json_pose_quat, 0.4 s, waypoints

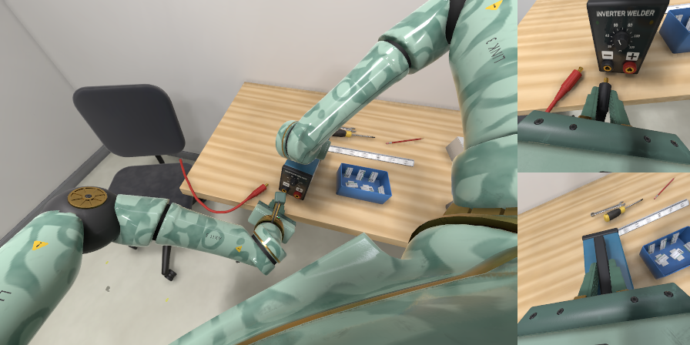R 421 -351 1007, 43 -60 -67, -81 -58 0, 20. L 338 -202 887, 59 -53 -60, -78 -57 -26, 20. Camera 120 -33 1405, 55 -27 -79, -45 -90 0
{"right": {"position": [0.421, -0.351, 1.007], "rotation": [0.184, 0.813, -0.417, 0.362], "gripper": 0.020}, "left": {"position": [0.338, -0.202, 0.887], "rotation": [0.090, 0.772, -0.453, 0.437], "gripper": 0.020}}

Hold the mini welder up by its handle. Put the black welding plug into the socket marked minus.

{"right": {"position": [0.420, -0.353, 1.005], "rotation": [0.181, 0.815, -0.418, 0.358], "gripper": 0.000}, "left": {"position": [0.338, -0.203, 0.887], "rotation": [0.089, 0.772, -0.453, 0.436], "gripper": 0.001}}
